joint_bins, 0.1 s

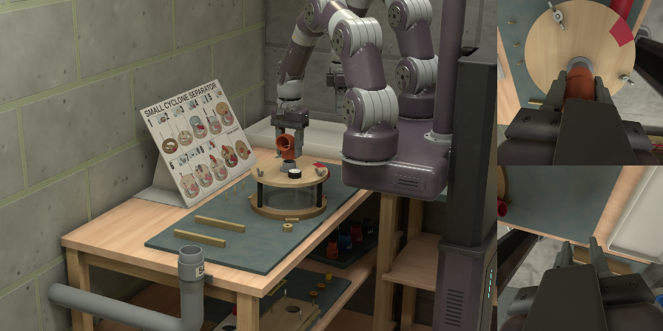R joints 36 21 21 103 -1 34 -64, 362 -408 217, 0 -1 -100, 48 -88 1, 30. L joints -40 26 38 77 1 40 -52, 384 -89 175, -1 0 -100, -100 3 1, 44. Torso joints 802. Base. Camera -494 1801 876, 44 -83 -34, -88 -47 0

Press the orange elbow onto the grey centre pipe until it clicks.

128 128 128 128 128 128 128 82 128 128 128 128 128 128 128 92 128 128 128 128
